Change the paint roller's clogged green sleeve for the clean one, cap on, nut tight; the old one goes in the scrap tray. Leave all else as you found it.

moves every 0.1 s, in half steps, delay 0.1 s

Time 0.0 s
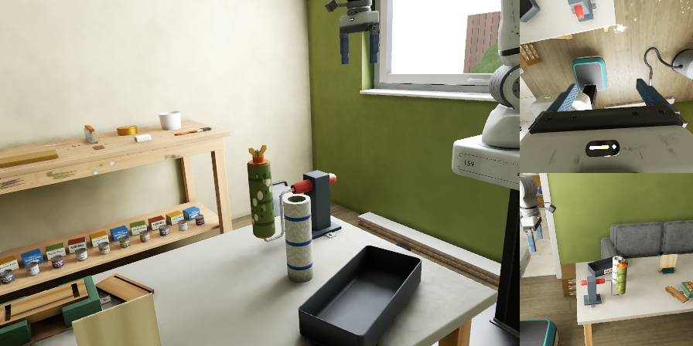C517 R573514536500600500456500590110e662435514

hold
B503500500
B512500500
B523500500
B533500500
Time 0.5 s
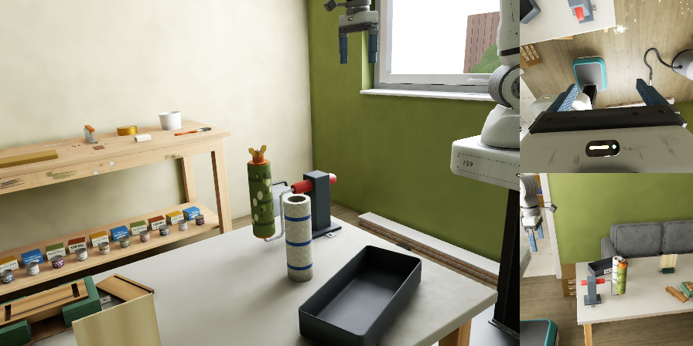C517 R570513534500600500456500590110e658435511

B540500500
B545500500
B546500500
B543500500
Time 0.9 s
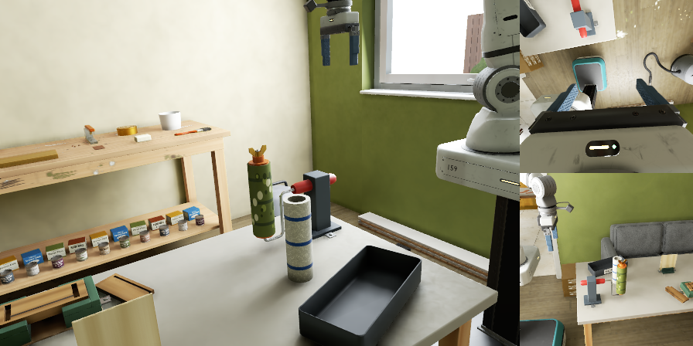C517 R554514526500600500456500590110e643435504

B536500500
B527500500
B516500500
hold
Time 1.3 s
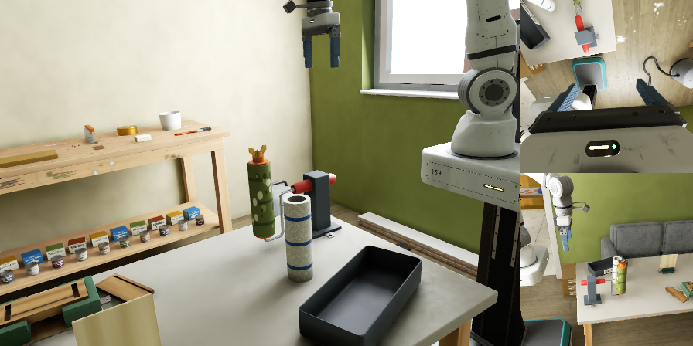C517 R543514520500600500456500590110e632435499

hold
hold
hold
hold
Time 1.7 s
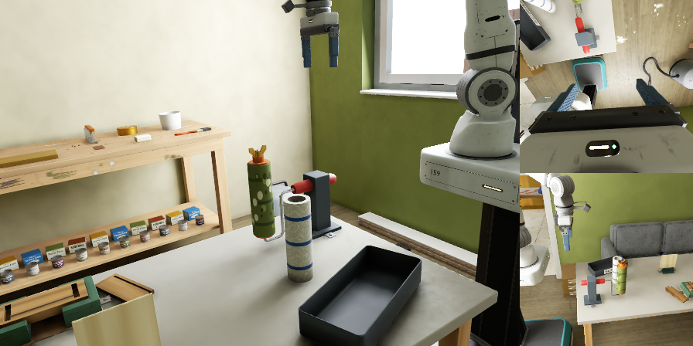C517 R543514520500600500456500590110e632435498

hold
R488502485500496500460
R472508467500492500460
R452514443500486500460
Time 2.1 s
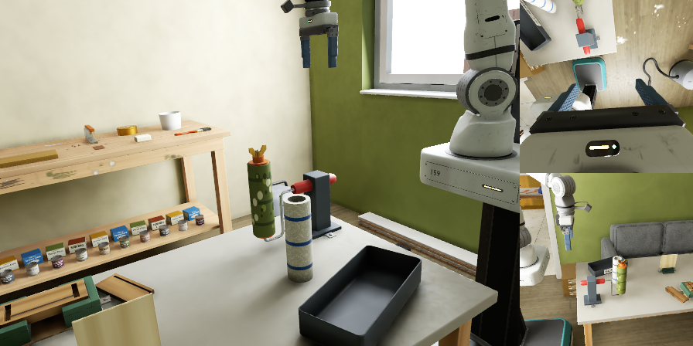C517 R541514518500600500454500589099e630435498

R441518431500482500460
R433520424500478500460
R431522420500478500460
R431522420499480502465
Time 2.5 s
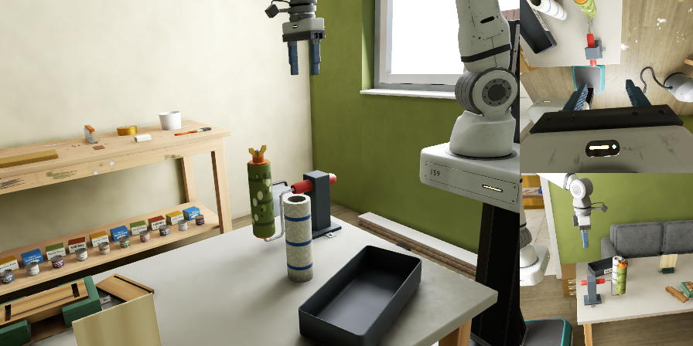C517 R528518503501600500442500581063e618437497

R433524421499480502500
R434526422499478502500
R433528421500478500500
R433532421500480500500
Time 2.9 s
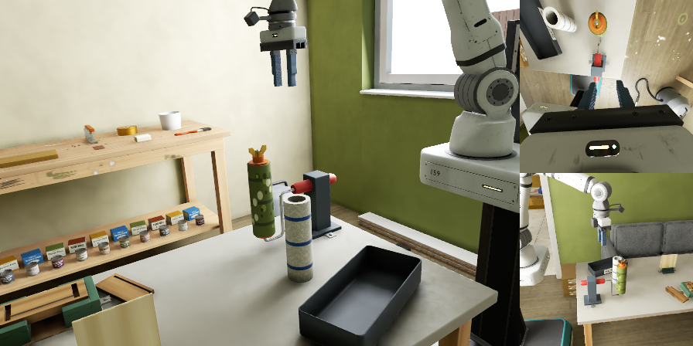C517 R514523487500600500430500572037e604442493

R436536423499480502500
R438542427499480502500
R443546435499480502500
R459548453500484500500
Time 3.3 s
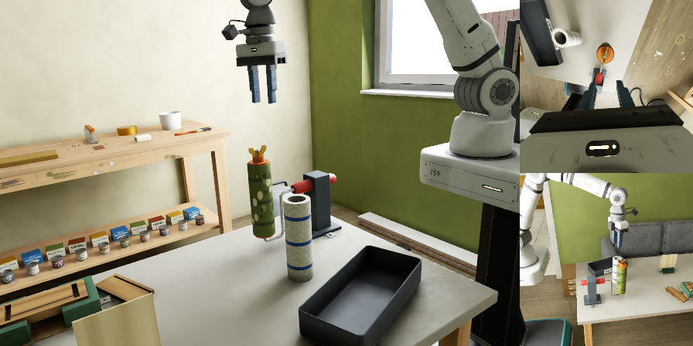C517 R501532472500600500421500561037e590450486

R477542473500488500500
R492524490
R498508499499498502500
R500500500
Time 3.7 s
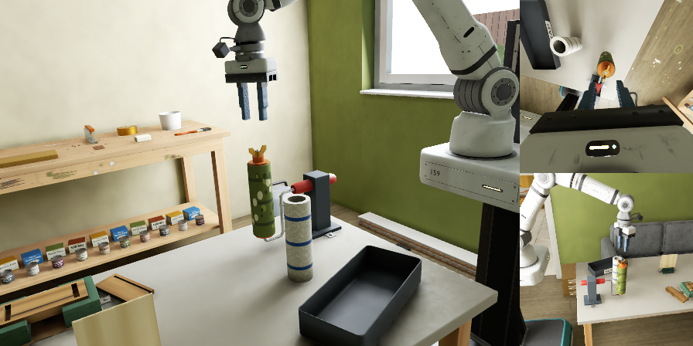C517 R498538468500600500418500557037e586453484

hold
hold
hold
R502520501
R502542501
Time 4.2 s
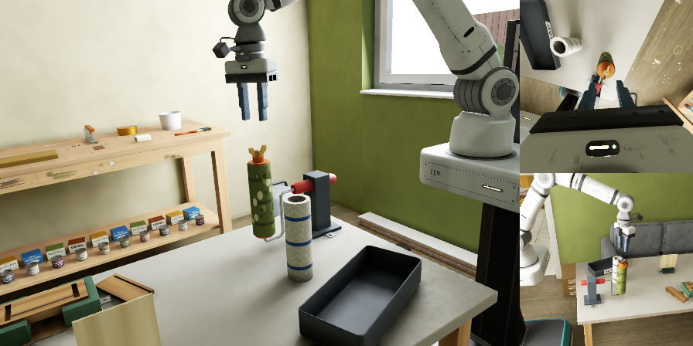C517 R498538468500600500418500557037e586453484

R502564501
R502572501
R502566501
R502548501
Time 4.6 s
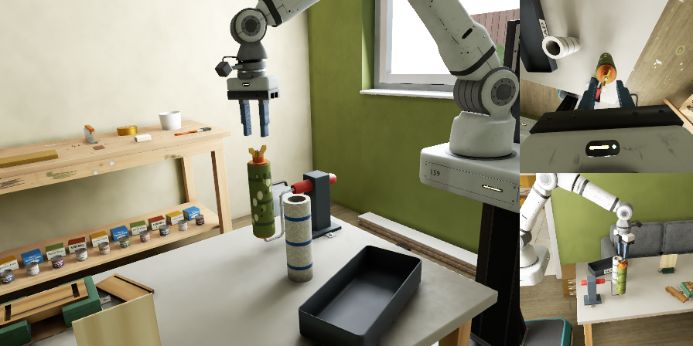C517 R498551469500600500418500557037e582456484

R502526501
hold
hold
hold
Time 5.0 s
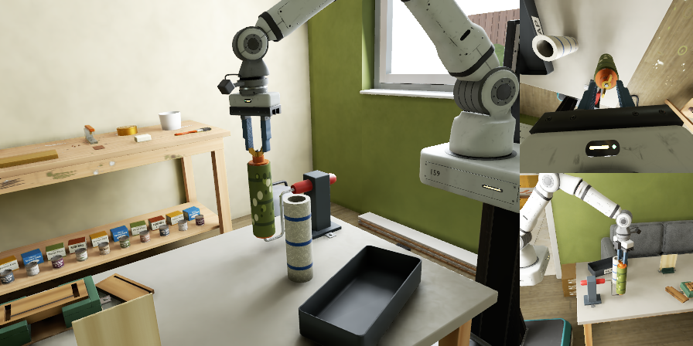C517 R498556469500600500418500557037e581457483

hold
hold
R498498499
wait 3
R500504500
R500510500500502500464
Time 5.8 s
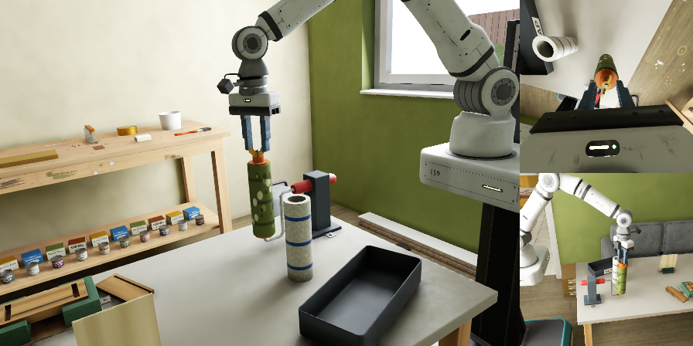C517 R498556469500600500418500557037e581457483

R502510501
hold
hold
R500498500
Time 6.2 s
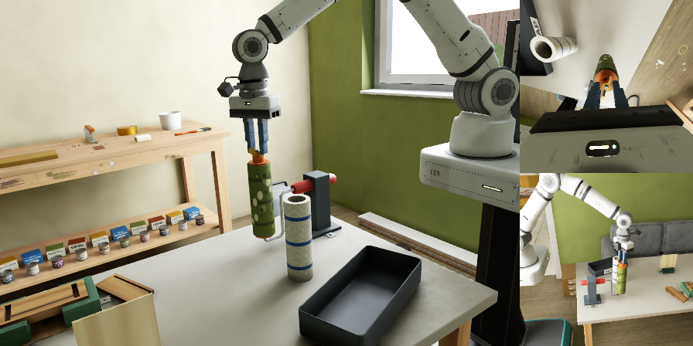C517 R498557469500600500418500557017e581457483

hold
R500498500500498500500
R500498500500478500500
R500498500500452500500
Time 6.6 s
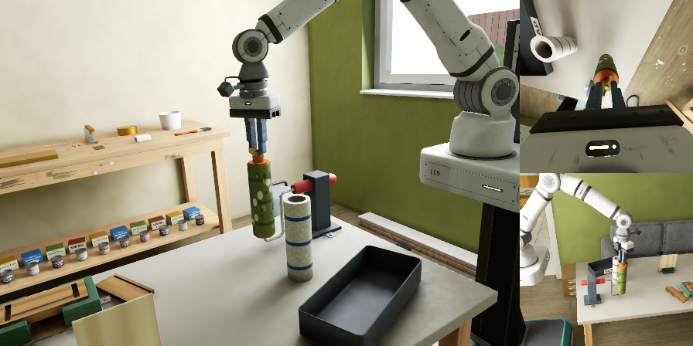C517 R498557469500600500416500554016e581457483

R500498500500418500500
R500498500500394500500
R500498500500384500500
R500498500500390500500
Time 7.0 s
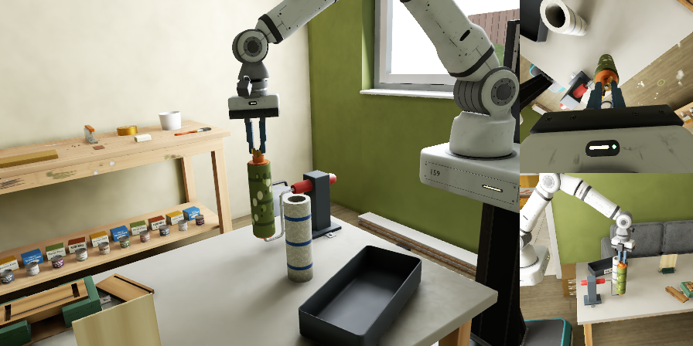C517 R498557469500600500400500491016e581457483

R500498500500428500500
R500498500500470500500
hold
hold
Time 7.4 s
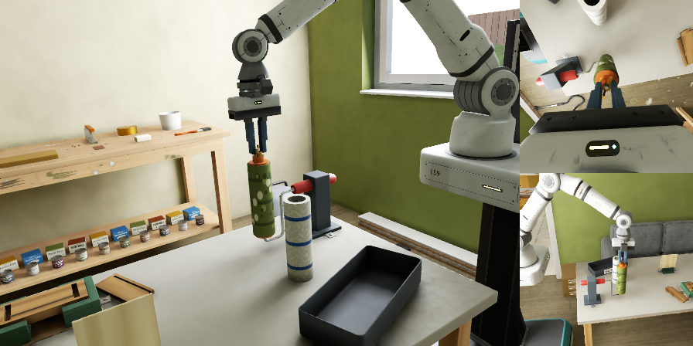C517 R498557469500600500408500460016e581457483

R500500500500500500526
hold
hold
hold
hold
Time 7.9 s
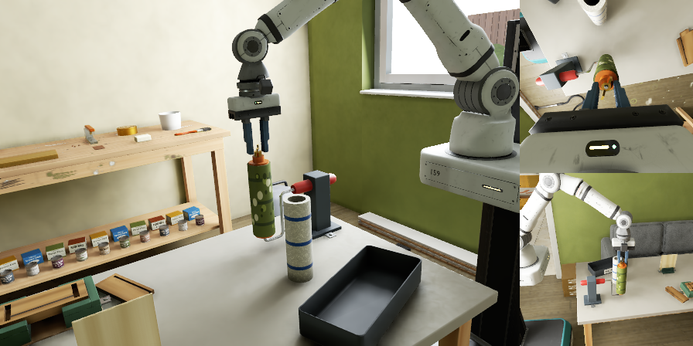C517 R498557469500600500408500460035e581457483

hold
R498498503
R482498517500502500500
R462500528
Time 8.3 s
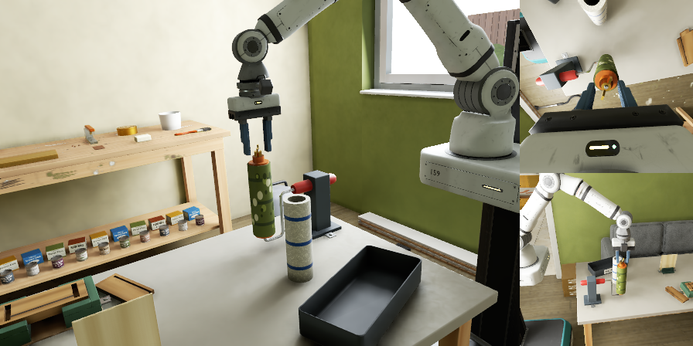C517 R498557469500600500408500460042e580458484

R448502516500502500500
R448502491500502500500
R464500468500504500500
R483500454
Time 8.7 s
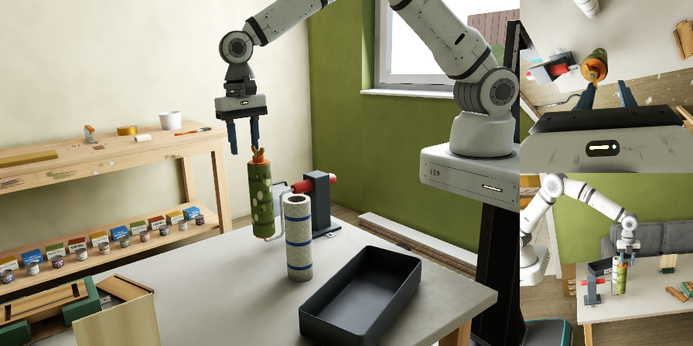C517 R488557471500600500408500461042e573464483

R507498447500504500500
R523498448
R541500468499504502500
R549500495
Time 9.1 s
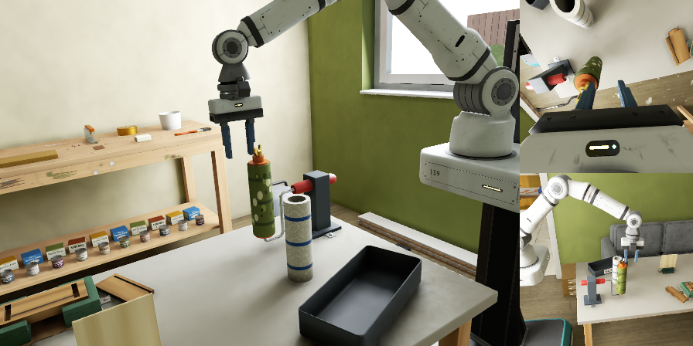C517 R490557461500600500407500463042e575463479

R544498525500504500500
R530498542
R509500552500504500500
R487500554500504500500
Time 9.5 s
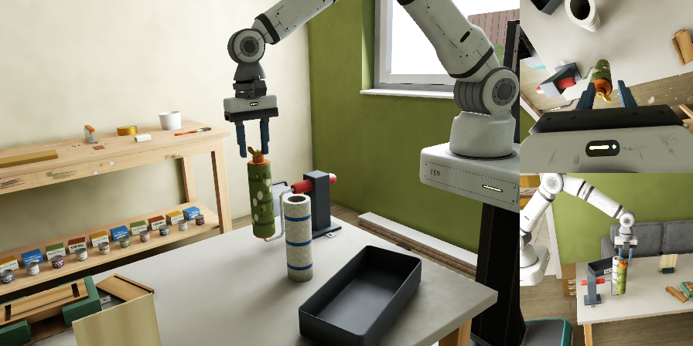C517 R497557465500600500406500466042e580458483

R465500541
R451500520501502498500
R451500491500502500500
R461500471500504500500
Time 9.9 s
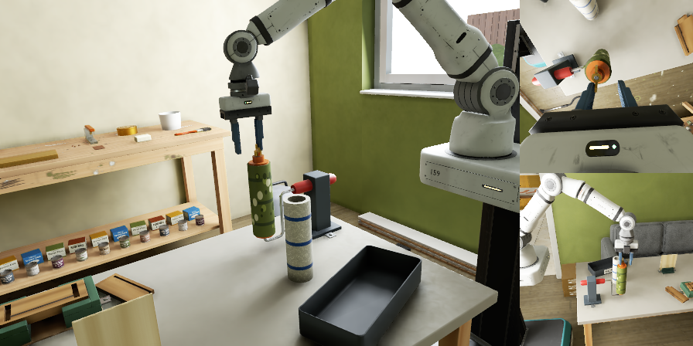C517 R490557472501600500405501468042e574463484

R483500454
R505500446500504500500
R529500454
R543498469499504502500
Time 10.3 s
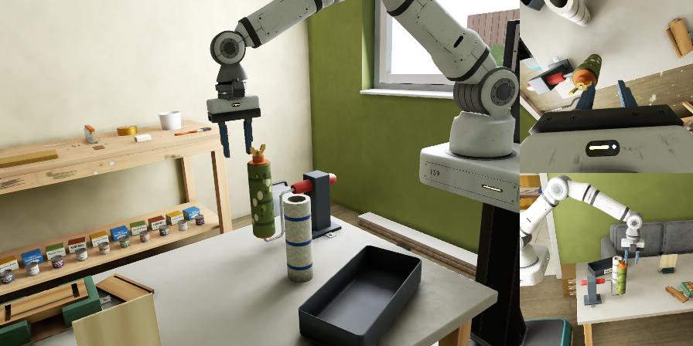C517 R488557463501600500405501470042e574464480

R548498496
R546498521500504500500
R527500542
R505500554500504500500
